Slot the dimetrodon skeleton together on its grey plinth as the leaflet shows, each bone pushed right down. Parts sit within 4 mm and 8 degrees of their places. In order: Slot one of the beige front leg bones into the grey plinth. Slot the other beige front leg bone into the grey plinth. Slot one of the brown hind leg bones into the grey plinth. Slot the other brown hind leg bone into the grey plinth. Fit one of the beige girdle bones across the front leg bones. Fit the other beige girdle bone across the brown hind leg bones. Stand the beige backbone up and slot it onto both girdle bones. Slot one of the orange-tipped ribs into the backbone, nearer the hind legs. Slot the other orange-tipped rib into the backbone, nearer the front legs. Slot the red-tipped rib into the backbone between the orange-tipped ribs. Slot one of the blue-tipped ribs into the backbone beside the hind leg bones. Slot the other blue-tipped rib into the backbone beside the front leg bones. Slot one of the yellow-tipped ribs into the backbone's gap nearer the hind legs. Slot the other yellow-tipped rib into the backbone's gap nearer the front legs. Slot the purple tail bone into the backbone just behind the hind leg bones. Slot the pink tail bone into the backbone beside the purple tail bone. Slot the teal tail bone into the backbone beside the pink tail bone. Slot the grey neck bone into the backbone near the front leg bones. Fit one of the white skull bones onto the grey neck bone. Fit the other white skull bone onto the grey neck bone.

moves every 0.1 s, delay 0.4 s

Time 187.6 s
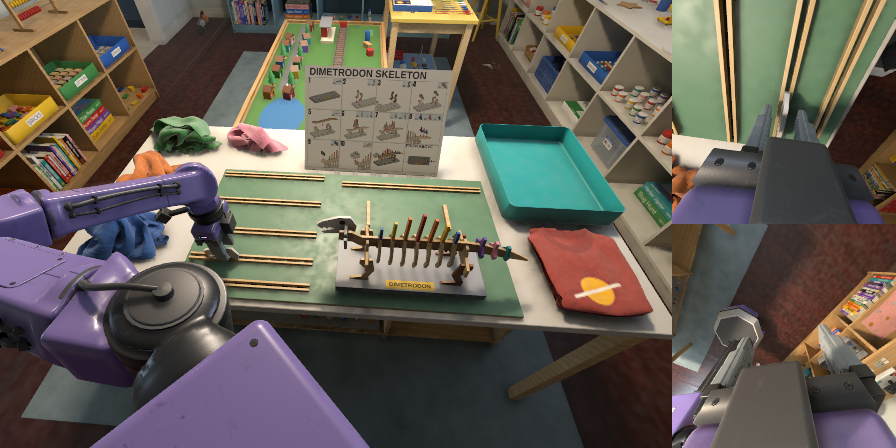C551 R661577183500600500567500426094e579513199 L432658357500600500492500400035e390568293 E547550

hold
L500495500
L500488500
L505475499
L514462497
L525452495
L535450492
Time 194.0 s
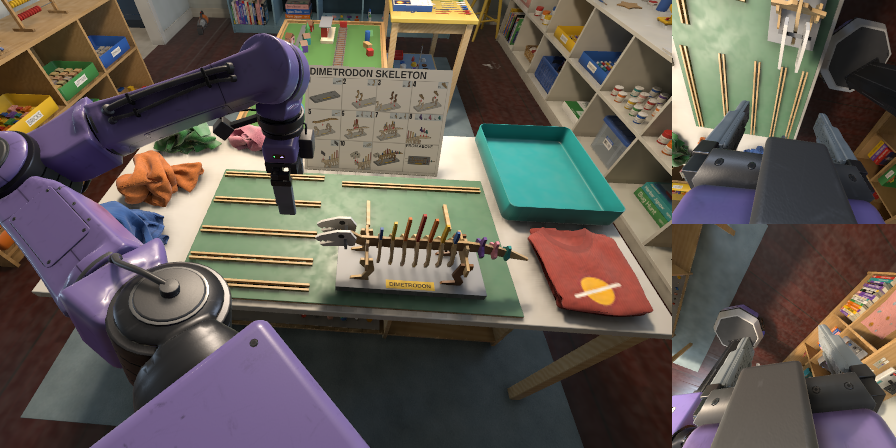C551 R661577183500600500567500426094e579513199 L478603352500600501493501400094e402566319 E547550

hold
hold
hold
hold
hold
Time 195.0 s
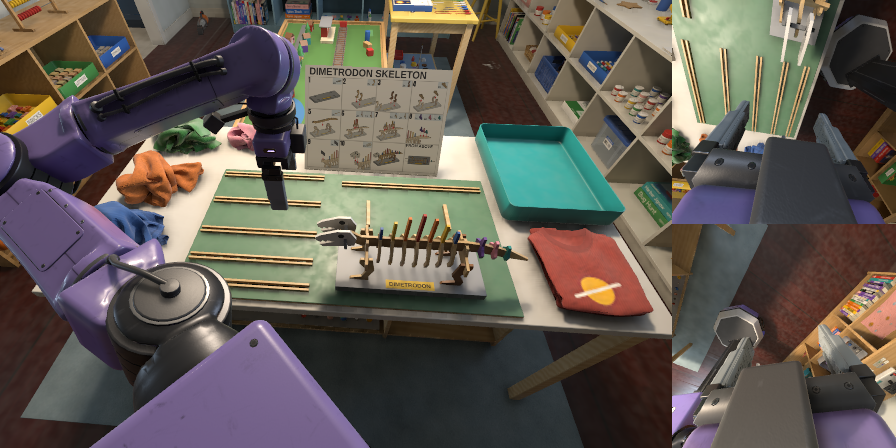C551 R661577183500600500567500426094e579513199 L475602353500600501493501400094e401565317 E547550

done
